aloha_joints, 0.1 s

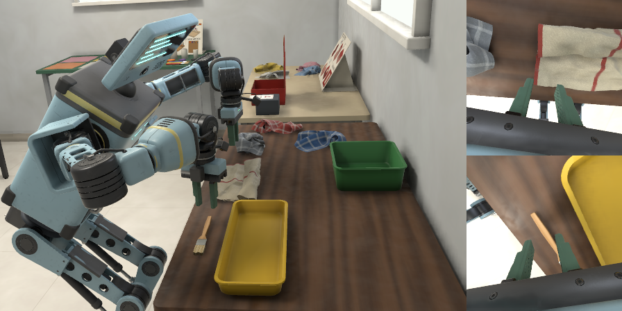R joints 139 62 -92 123 101 -94 -10, 434 -273 72, 0 0 -100, 95 -31 0, 34. L joints 144 37 -94 113 106 -91 67, 462 140 101, 0 1 -100, -14 -99 -1, 34. Torso joints 271. Base. Camera 674 -1431 645, -13 93 -35, 99 11 -6
[2.518, 0.646, -1.646, 1.969, 1.855, -1.589, 1.170, 0.31, 2.429, 1.074, -1.611, 2.155, 1.765, -1.648, -0.167, 0.31, 0.271, 0.000, 0.000, 0.000]

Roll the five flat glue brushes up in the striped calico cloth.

[2.512, 0.634, -1.649, 1.973, 1.849, -1.580, 1.201, 0.31, 2.425, 1.004, -1.608, 2.154, 1.770, -1.633, 0.058, 0.31, 0.271, 0.000, 0.000, 0.000]
